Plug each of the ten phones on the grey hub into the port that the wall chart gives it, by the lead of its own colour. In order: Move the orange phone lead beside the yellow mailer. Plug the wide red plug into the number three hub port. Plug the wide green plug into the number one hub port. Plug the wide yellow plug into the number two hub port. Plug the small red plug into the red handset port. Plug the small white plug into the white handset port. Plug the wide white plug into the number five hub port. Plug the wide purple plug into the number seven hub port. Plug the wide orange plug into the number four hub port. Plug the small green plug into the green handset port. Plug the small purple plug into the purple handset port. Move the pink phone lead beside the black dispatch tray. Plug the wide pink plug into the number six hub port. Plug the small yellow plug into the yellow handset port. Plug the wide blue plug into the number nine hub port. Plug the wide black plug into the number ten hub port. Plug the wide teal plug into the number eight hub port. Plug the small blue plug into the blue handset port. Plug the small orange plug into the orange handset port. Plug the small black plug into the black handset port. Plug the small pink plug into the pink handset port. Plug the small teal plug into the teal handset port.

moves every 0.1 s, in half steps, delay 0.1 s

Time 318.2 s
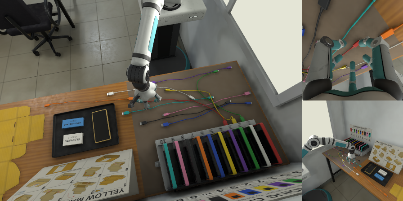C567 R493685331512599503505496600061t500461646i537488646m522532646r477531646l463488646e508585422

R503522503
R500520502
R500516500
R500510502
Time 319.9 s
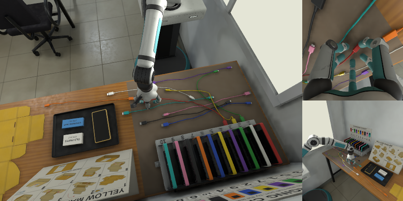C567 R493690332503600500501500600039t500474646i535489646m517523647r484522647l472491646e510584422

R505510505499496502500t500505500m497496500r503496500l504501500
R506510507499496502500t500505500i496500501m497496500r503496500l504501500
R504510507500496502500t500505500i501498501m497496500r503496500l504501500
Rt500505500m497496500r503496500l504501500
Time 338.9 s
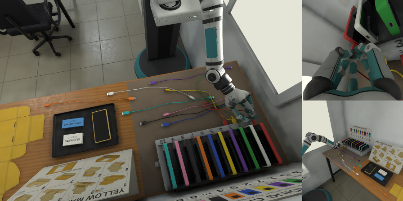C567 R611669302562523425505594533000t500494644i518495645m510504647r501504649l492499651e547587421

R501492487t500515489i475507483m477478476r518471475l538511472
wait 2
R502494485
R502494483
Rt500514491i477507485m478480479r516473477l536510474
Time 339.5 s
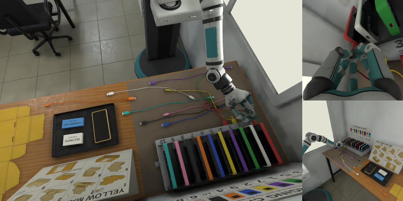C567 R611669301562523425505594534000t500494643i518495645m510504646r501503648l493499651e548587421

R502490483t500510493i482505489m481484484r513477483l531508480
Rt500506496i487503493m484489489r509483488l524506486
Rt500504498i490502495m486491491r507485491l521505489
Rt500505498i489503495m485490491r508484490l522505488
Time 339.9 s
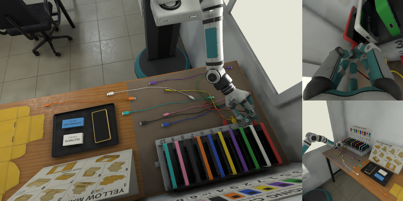C567 R611669301562523425505594534000t500494643i518495645m510505647r501504649l492499651e548588421

Ri488503494m485488490r509482489l524505487
Rt500506497i486503493m484487488r510481488l526506486
Rt500507496i485503492m483486487r511480486l527506484
Ri484504491m483485485r512479485l528507483
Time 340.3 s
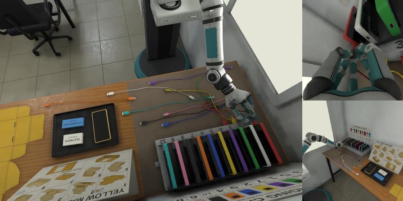C567 R611669301562523425505594534000t500495643i519495645m510505647r501505649l492500651e548588421

Rt500508495i483504490m482484485r512478484l529507482
R501492485m483483485l530507482
R498492492t500503497i487503493m487489489r507484489l521504487
R498492500t500491501i497500498m497502496r495501497l502498495
R497494503t500482503i504497501m505512499r486514498l487493496
R497494505t500480504i506497502m506514501r483518500l485493496
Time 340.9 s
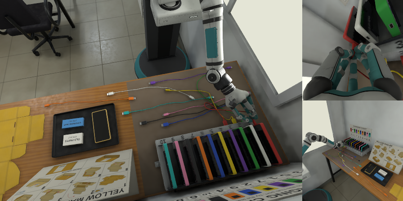C567 R611668301562523425505594533001t500492642i519495645m511506645r500505648l490498650e548587421

R495494505t500479505i506497502m505512502r482519499
R495498505t500490502i503499501m502508501r486515498
R491498506t500499500r490511497
R487496505t500503500m499502500r493507499
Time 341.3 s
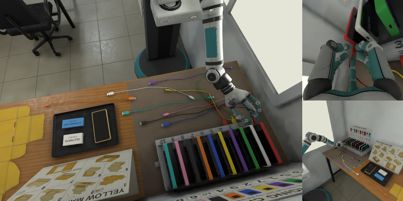C567 R610668302562523425506594533038t500472647i524492647m516519646r483522645l477492647e547586422

R479496505r496504501l499500500
R469498508r499501502
R461494510r501499502
R456488513r503497502
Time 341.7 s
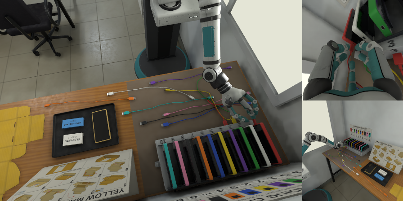C567 R605668303562523425506594533041t500475647i524492647m515520646r479527645l476492647e544584423

R455482517r505494501
R461476518r505494501
R474484513
hold
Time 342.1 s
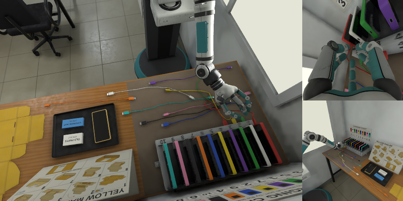C567 R596664306562522425506594533036t500475647i524492647m515520646r483522647l476492647e540580425

Rr502499500
hold
R497496503t500499500i501500500m501501500r500501500l499500500
R491494506501496504500t500495500i504499500m503504500r497504500l495499500
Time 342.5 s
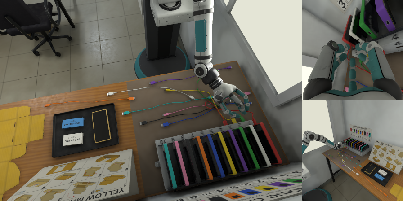C567 R596664307563523425505594533035t500475647i524492647m515520646r485521647l476492647e540580426

R483492508500490510500t500492500i507498500m505507500r495506500l492497500
R476488510502482518500t500490500i510497500m506509500r494508500l490496500
R468486514504478524500t500491500i510497500m506508500r494508500l491497500
R465484517504476526500
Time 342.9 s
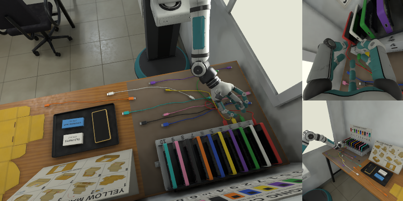C567 R592663309567532433490593534054t500464647i533490646m521528646r480528647l467489647e536577428

R465484517504474526500l496499500
R467484516502474526500
R467484518502474526500
R467486518504474526500
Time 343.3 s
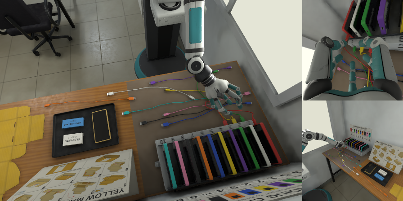C567 R585660313571547447465588532061t500462647i537488647m523531646r477531647l463488647e531574430

R467488518504474526500
R467488516505474528500
R469488518505474528500
R469492518502474526500
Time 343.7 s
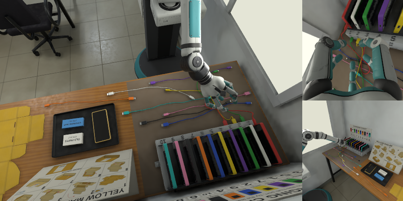C567 R578659317569563463443578526061t500462647i537488647m523531646r477531647l463488647e529573431

R469494518502474526500
R470498520504474526500
R470500520504476526500
R472502519504476526500
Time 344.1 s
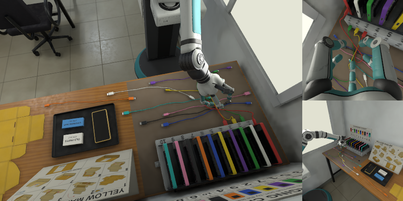C567 R571659321561576477425564515061t500462647i537488647m523531646r477531647l463488647e528573430

R472504521505474528500
R472508521503474528500
R472510521502474526500
R474510521504474526500
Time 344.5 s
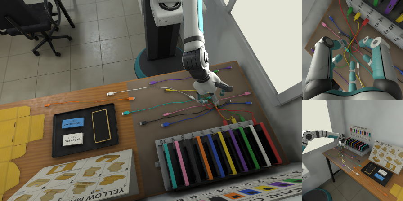C567 R566661325549586488413550502061t500462647i537488647m523531646r477531647l463488647e529574430

R474512521504476526500
R476512520504476526500
R476512518502474526500
R480512517503474528500
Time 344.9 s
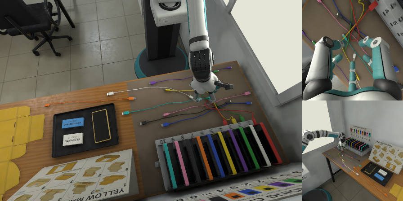C567 R559664330530595499406530483061t500462647i537488647m523531646r477531647l463488647e531575428

R482514517505476528500
R481524521504476526500
R477536524502476526500
R481540523502476524500
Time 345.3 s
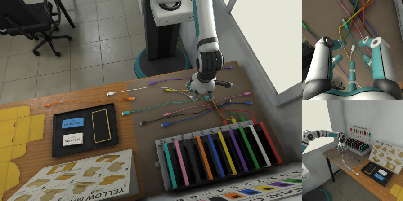C567 R555669334513599505406514469061t500462647i537488647m523531646r477531647l463488647e533577427

R488540519503478522500
R492536516503482520500
R493528512502486516500
R494518510500490510500
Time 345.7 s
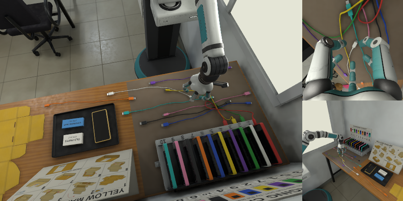C567 R552677338496600508411500455061t500462647i537488647m523531646r477531647l463488647e537578426

R496512507501494506500
hold
hold
R498498500498500500500
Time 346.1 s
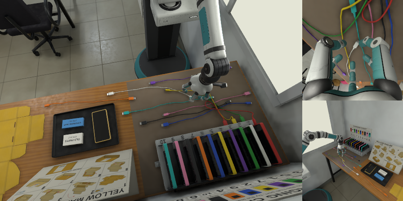C567 R552680339492599509413497451061t500462647i537488647m523531646r477531647l463488647e538579426

hold
R499498502
hold
hold
R492506502500490500500
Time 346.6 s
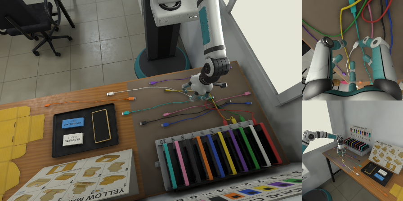C567 R552680339491599508413496451061t500462647i537488647m523531646r477531647l463488647e538579426

R484516502500480500500
R480518503500476500500
R482516502500476500500
R486512501500482500500
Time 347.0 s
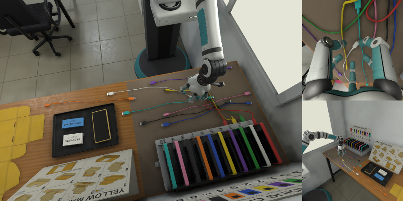C567 R549683339490599507419496441061t500462647i537488647m523531646r477531647l463488647e538579426

R488512503500486500500
R492516502500492500500
R496520501
R498520500
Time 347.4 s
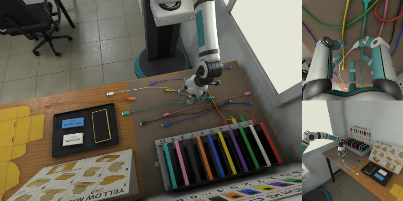C567 R547687339489599506426496432061t500462647i537488647m523531646r477531647l463488647e537580425

R499516502
R499512502
Ri503499502
R497506503i503499502
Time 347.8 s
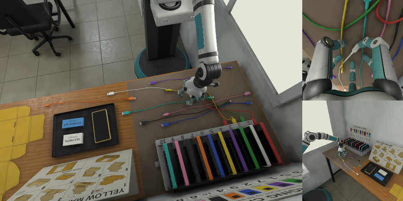C567 R547689338490599506426496432061t500462647i534489645m523531646r477531647l463488647e537580424

hold
Rt500502500i504499502m499499500r501498500l502500500
Rt500506500m497497500r504495500l505502500
Ri503499502
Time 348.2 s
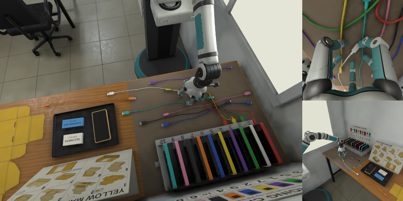C567 R547689338490599505426496432060t500463647i535488645m523531646r477531647l464488647e537580424

Rt500506500m497496501r504495500l505502500
Rt500506500m497496501r504495500l505502500
Rt500506500m497496500r504495500l505501500
Rt500506500m496495500r504495500l505501500
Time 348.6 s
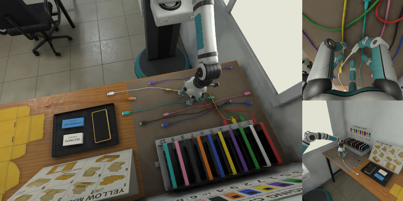C567 R547689338490599505426496433046t500470647i535488645m519527647r482525647l469490647e537580424

Rt500506500m496495500r504495500l506502500
Rt500506500m497495500r504495500l506502500
Rt500506500m496495500r504495500l506502500
Rt500506499m496495499r504494499l506502499
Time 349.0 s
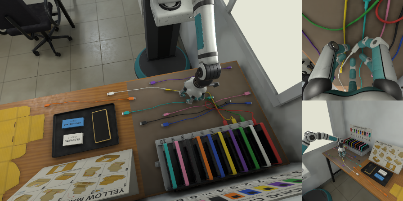C567 R547689338490599505426496433032t500478647i535488645m515521647r487519647l475492647e537580424

Rt500506499m496495499r504494499l506502499
Rt500505500m497495500r503495500l506502500
Rt500504500m497496500r503496500
Rt500499500m497496500r503496500l505502500
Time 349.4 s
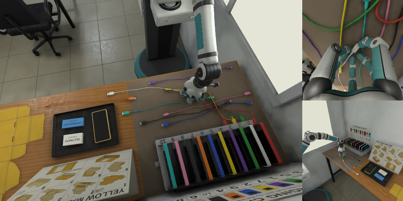C567 R547689338490599505426496433019t500484647i535488645m511516647r491513647l481494647e537580424

Rm497495500r503495500l506502500
Rm497495500r503495500l506502500
Rm497495499r503495499l506502499
Rm496495499r505494501l507502499
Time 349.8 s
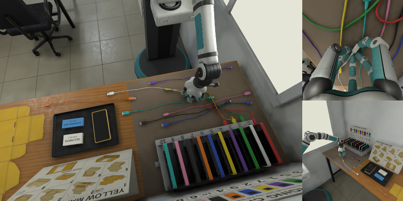C567 R547689338490599505426496433013t500482647i535488645m509512647r493509647l485495648e537580424

Rm496495499r505494501l508503498
Rr505493500l508503500
Rm499499499r506493497l509503500
Rt500502499i499501500m496496497r505494496l507503495
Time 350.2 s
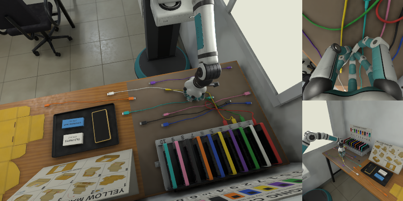C567 R547689338490599505426496433009t500482646i536488646m507508648r495506651l489495650e537580424

Rt500505497i494503498m493492494r508490493l511505491
Rt500508496i489504497m490489492r511486491l515506488
Rt500508497i489505497m490489492r511486491
R499506504t500507497
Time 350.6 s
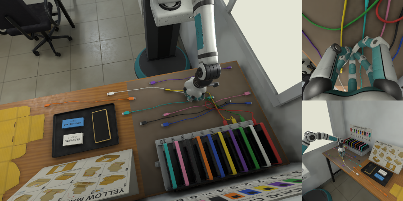C567 R547689338490599505426496433004t500485645i535488645m507507647r496504649l491495648e537580424

Rl514507491
hold
hold
hold
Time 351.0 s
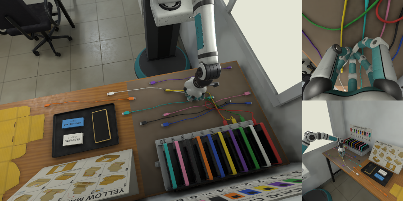C567 R547689338490599505426496433004t500485645i533489645m507507647r497504650l492495648e537580424

hold
hold
R499508504500502500500
R497510505499502496500
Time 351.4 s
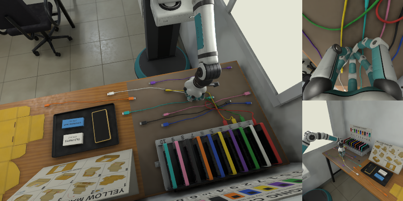C567 R547689338490599505426496433004t500485645i533490644m507507647r497504650l492495648e537580424

R497510505499504494500
R497510505499504494500
R498510507497504495500
R499510504497502495500
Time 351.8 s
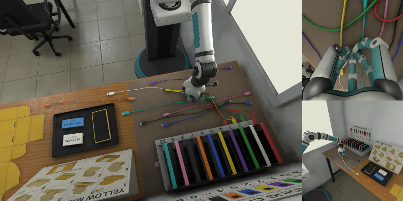C567 R547690339496600503425498434004t500485645i532489644m507507647r497504650l492495648e536579425

R499510504499502496500
hold
hold
hold
hold
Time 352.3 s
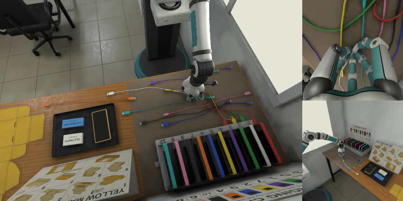C567 R547690339499600501424499435003t500485645i532490644m507506647r497503650l492495648e535578426

R499506504
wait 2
R499504504
hold
R499500502
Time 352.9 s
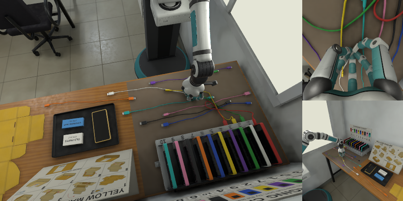C567 R547690339498600501424499435003t500486645i533490644m508506647r497503650l492495648e535578426

R499492502497500495500
R497480505493500487500
R495470505489500482500t500505497i493502498m490491493r508489492l512507492
R495470503489500482500t500503499i495502499m491493495r507490494l510506494
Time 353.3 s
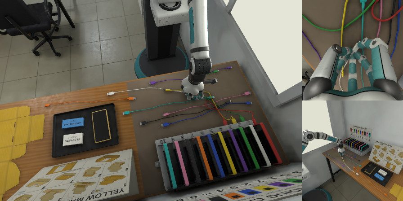C567 R547686339507600496424502435003t500486645i533489645m508506647r498504649l492495647e532574430

R495472503489500482500m491493494
R497472503490500484500
R497482503493500489500t500504498
hold
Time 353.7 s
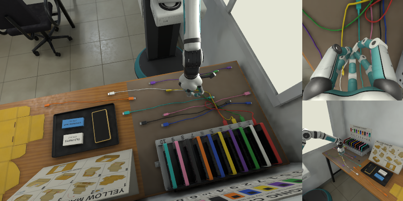C567 R547681339517598490424506435004t500485646i533489646m508506647r497503649l492494648e530570434

R500498500l511507493
hold
hold
hold
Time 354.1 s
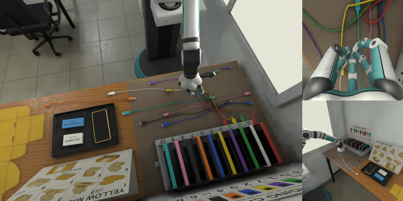C567 R547681339518598489424506435004t500485646i533489646m508506647r497503649l492494648e529570435

R499500502
hold
hold
hold
R496480501501504494500
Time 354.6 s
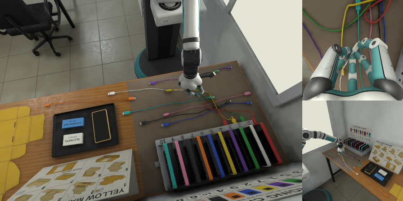C567 R547682339518598489424506435004t500485646i533489646m508506647r497503649l492494648e529570435

R492460502503510487500
R488440501505516478500
R486428501508520473500
R485422499507522471500t500505498i494502498m490492494r508489493
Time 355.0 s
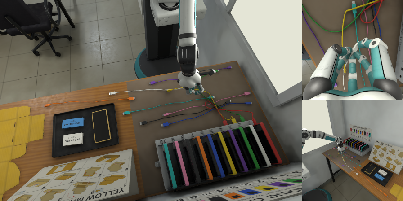C567 R545672339528595490420517442004t500485646i533489646m508506647r497503649l492494648e525567438

R485422499507522469500t500506497i493503497m490491493r509488492l513507492
R489426499507522469500t500507497i491503497m489490492r510487491l514508491
R493432498507522471500t500506497i492503497m490491492r509489492l512507492
R501440494507522471500i491503497m489490492r509487492l514507492
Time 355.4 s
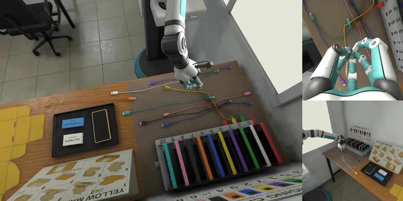C567 R544657339545589489418536456003t500486645i532489646m508506647r498503649l492495648e522565441

R508450490505520472500i492503497m490491492r509488492l513507492
R519464485505520472500t500506497i491503497m489490492r509487492
R530474480507522471500t500504498i494502498m491492494r507490494l511506493
R543488475507522469500
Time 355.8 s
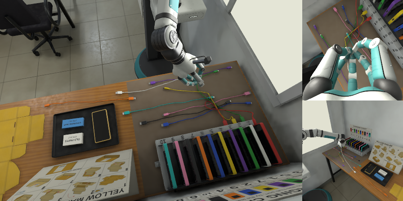C567 R547646336562577483422557473003t500486645i533489646m508506647r498503649l492495648e520565442

R552500471505522470500t500506497i492503497m489491492r509488492l512507492
R560512467505522472500t500505497i493503497m490492493r508490493
R562516466507522471500t500506497i492503497m489491492r509488492
R562518466507522469500t500507497i491504497m489490492r509487492l514508491
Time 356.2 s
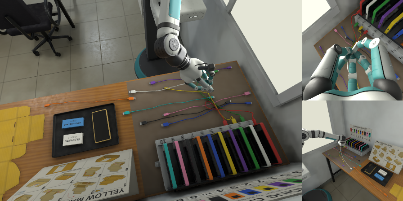C567 R559646328574563476433573489003t500486646i533489646m508506647r498503649l493494648e521568437

R564522466505522470500t500507496i490504496m488490491r510487491
R566528465505524472500
R569534464505524472500
R571542462505522470500
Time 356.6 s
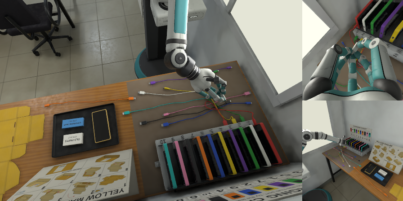C567 R572650321580550467448585501002t500486645i533489646m508505647r498503649l492495648e524572432

R575552461505522470500
R575556461505522472500
R571554464506522474500
R561546471504520476500
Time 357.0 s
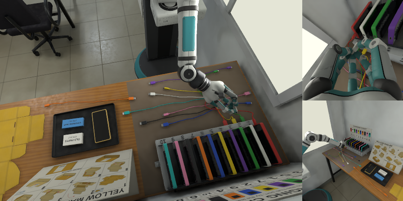C567 R588660311583534456468594513002t500486645i533489646m509506647r498503649l492495648e530581423

R548538478503516481500
R533524484501512485500
R518514491500508492500
R508506498t500505498i492503497m489491493r508488493l513507492
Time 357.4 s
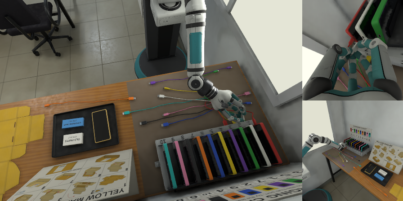C567 R600669305581523446485597518002t500486645i533489646m508506647r498503649l493496648e537590417

Rt500504498i494503498m490493494r507491494l511506493
Rr507490494
Rl511506493
hold
